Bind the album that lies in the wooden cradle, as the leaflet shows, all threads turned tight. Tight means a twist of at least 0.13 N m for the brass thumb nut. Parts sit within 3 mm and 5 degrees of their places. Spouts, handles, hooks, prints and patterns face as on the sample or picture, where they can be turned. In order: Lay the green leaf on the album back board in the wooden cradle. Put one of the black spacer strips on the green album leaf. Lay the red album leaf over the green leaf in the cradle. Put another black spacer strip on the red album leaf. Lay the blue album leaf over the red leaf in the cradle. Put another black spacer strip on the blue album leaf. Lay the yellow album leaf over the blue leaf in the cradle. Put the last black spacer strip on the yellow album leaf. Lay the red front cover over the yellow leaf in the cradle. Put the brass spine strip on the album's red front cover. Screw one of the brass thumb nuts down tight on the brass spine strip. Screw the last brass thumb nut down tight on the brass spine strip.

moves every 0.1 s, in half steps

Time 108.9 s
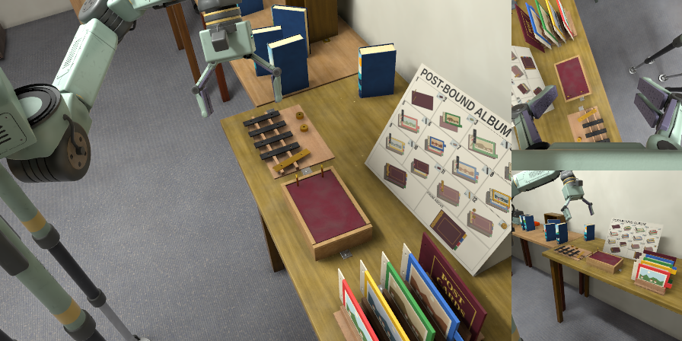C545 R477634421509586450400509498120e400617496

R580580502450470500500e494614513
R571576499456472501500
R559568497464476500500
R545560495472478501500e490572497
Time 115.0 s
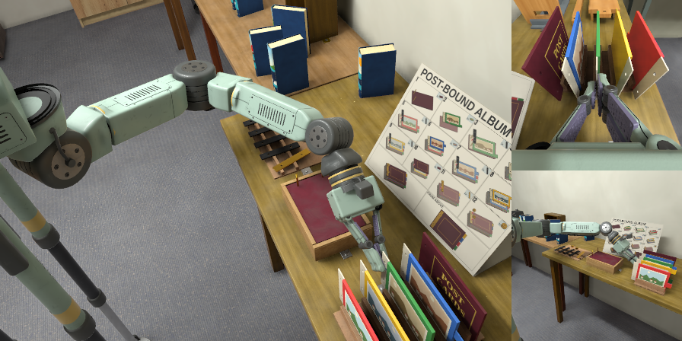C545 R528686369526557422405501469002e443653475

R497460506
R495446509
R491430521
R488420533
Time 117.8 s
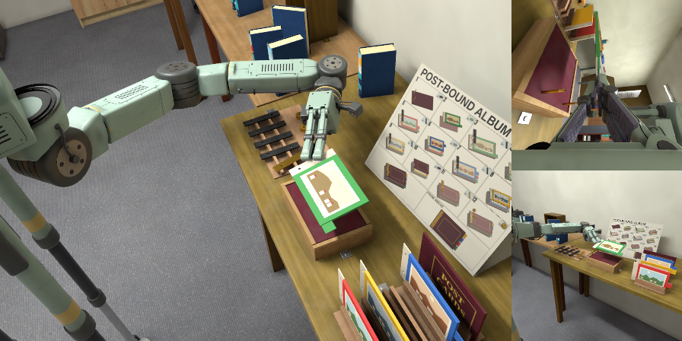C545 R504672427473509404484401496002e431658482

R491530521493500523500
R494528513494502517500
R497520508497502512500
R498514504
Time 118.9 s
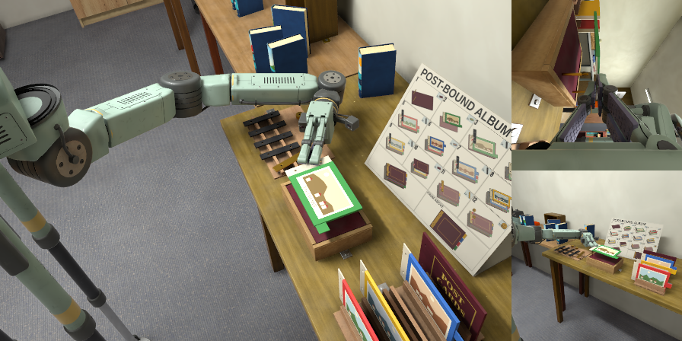C545 R502679431471500404499400500002e431662480

R500508500500498502500
R502510500
R502510502
R500508500
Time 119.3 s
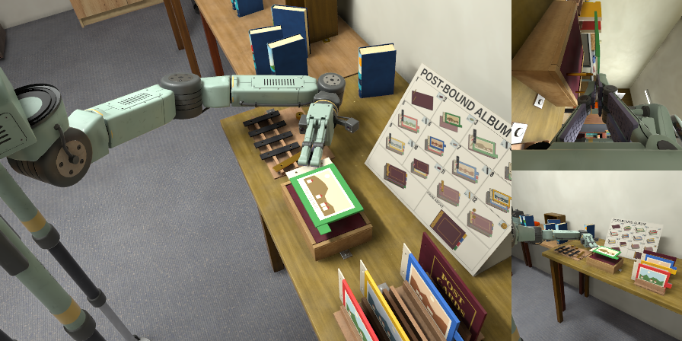C545 R502681431472500404500400500002e431663480

R500508500
R500506500
R500506500
R500506500
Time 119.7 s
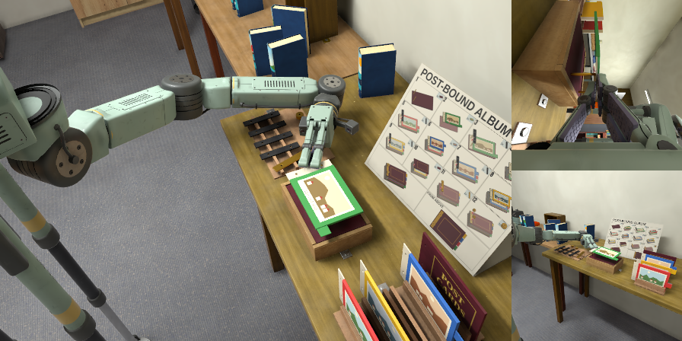C545 R502682431472500404500400500002e431664480

R500508500
R500506500
R500506500
hold
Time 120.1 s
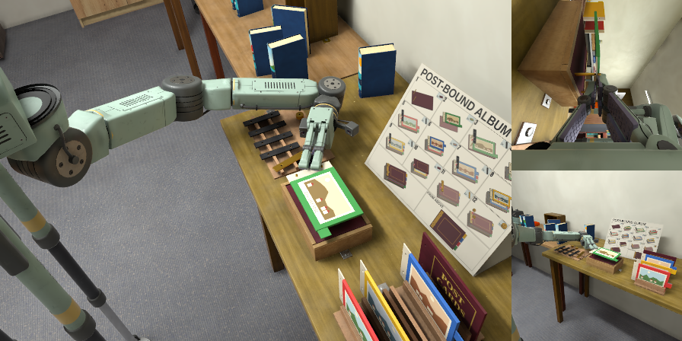C545 R502684431472500404500400500002e432665479

R500502500
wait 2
R500502500
R500504500
R500508500
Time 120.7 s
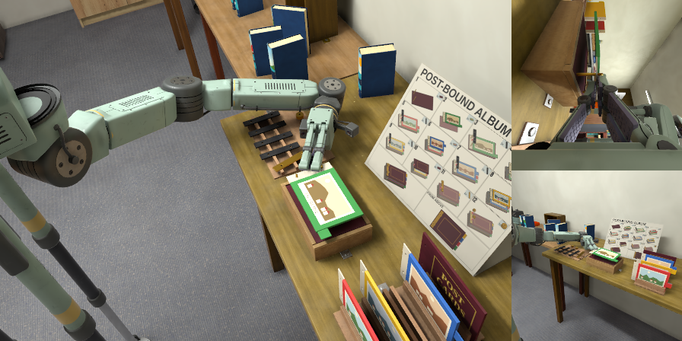C545 R502684431472500404500400500002e432665479

R500508500
hold
R500502500
hold
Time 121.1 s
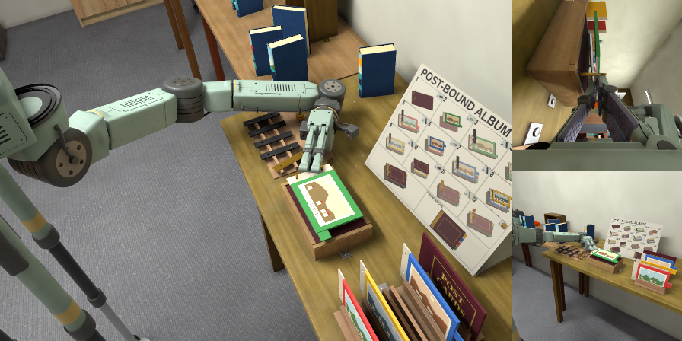C545 R502685431472500404500400500002e432665479

hold
hold
R500502500502500500500
R500506500504500500500
R500508500504500502500
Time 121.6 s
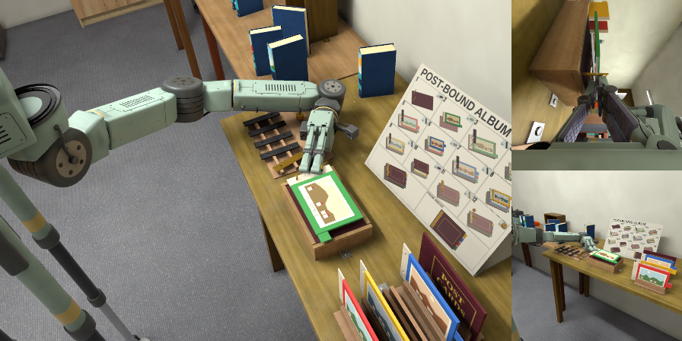C545 R502686431472501404500400498002e432665479

R500508500504500502500
hold
hold
R500504500502500500510
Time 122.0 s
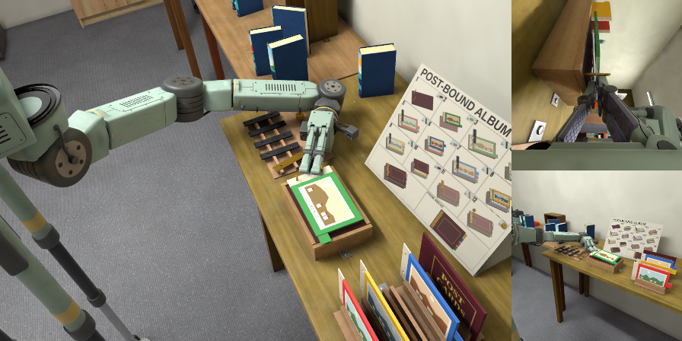C545 R502687431472502404501400497002e432665479

hold
R500502502
hold
R498506504
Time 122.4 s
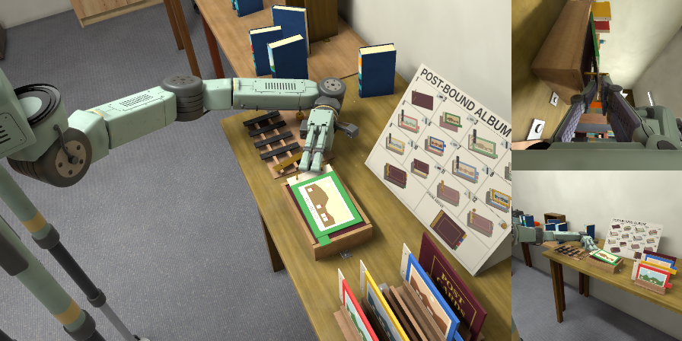C545 R502686431472503404501400497013e432664479

R495506509502500500492
R494502513508496499500
R494498517514492498500
R494492519523490497500
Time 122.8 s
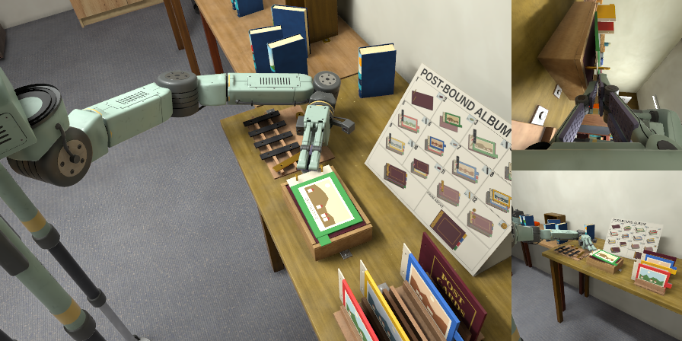C545 R501686434475508404500400491005e429663482

R494492519531486496500
R494492517539482495500e444438545
R492490515543480493500
R490488515547480492500
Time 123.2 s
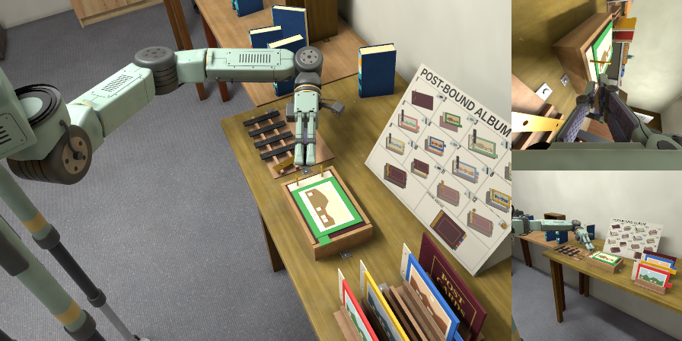C545 R500684437489539409499408461005e418651491

R490488513547478492500
R490488513547478492500
R490488513547478492500
R488486513549478492500
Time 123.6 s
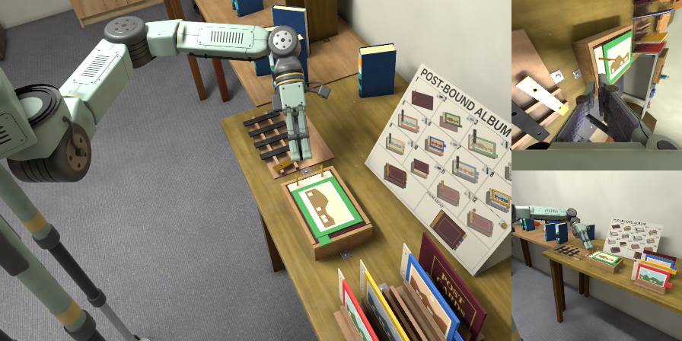C545 R498682440506569428503428431005e406633496

R487488510549478492500
R487488510547478492500
R487490510547478492500
R485492510547478494500e481394473
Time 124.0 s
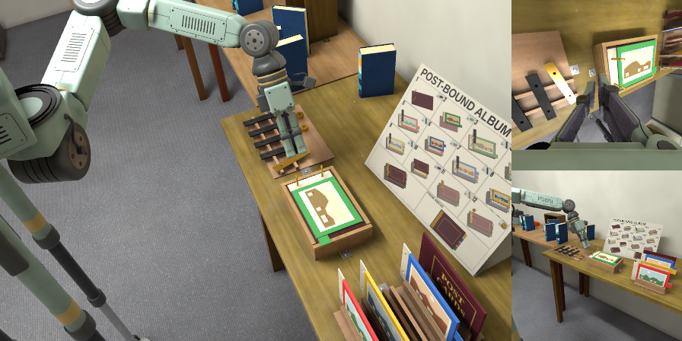C545 R495680442520589459513456411005e398610495

R483498508547478494500e487416474
R485504506545480494500e499442478
R489508505543480493500e512462481
R493510505539482493500e522480487
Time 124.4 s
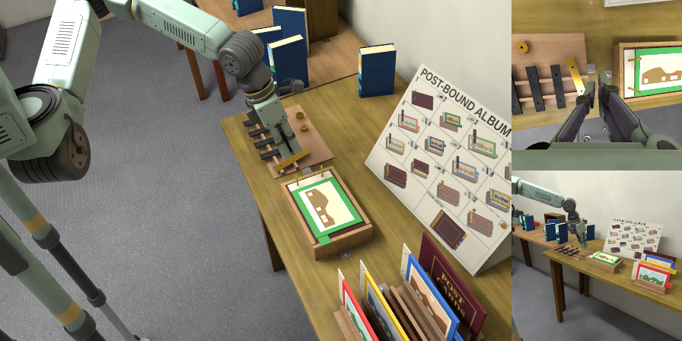C545 R492680443528595489524482404005e397596490

R496512503533486494500e527494493
R498510504523490497500e527506497
R500508502514492498500e518512502
Re508510503
